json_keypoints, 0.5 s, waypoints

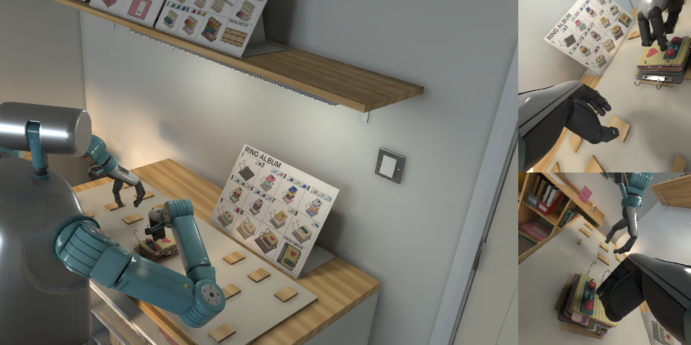R 430 -12 70, 5 20 -98, 25 95 21, 0, tips 21 44 80, 17 47 124, 6 43 74. L 459 189 92, 0 0 -100, -89 46 0, 34, tips 14 -22 125, 23 -71 126, 7 -72 125. Base. Camera -363 -1175 1005, 65 62 -44, 71 -70 8
{"right": {"points": [423.5, -36.1, 187.8, 427.5, -21.6, 68.3, 432.5, -2.7, 72.4], "thumb": [20.9, 44.2, 80.4], "index": [17.3, 46.9, 124.2], "middle": [5.8, 43.2, 74.0]}, "left": {"points": [459.3, 189.1, 211.8, 434.8, 201.8, 91.9, 482.8, 176.6, 91.7], "thumb": [14.5, -22.3, 124.8], "index": [23.4, -71.3, 126.0], "middle": [6.8, -71.6, 125.3]}, "base": [0.0, 0.0, 0.000]}

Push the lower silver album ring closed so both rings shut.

{"right": {"points": [424.3, -36.8, 206.8, 428.4, -22.2, 87.3, 433.4, -3.3, 91.5], "thumb": [21.5, 43.8, 80.3], "index": [16.8, 48.1, 125.0], "middle": [6.1, 43.2, 74.7]}, "left": {"points": [459.6, 189.2, 211.4, 435.0, 202.0, 91.6, 483.0, 176.8, 91.3], "thumb": [14.6, -22.2, 124.7], "index": [23.4, -71.4, 126.0], "middle": [6.8, -71.7, 125.3]}, "base": [0.0, -0.1, 0.000]}
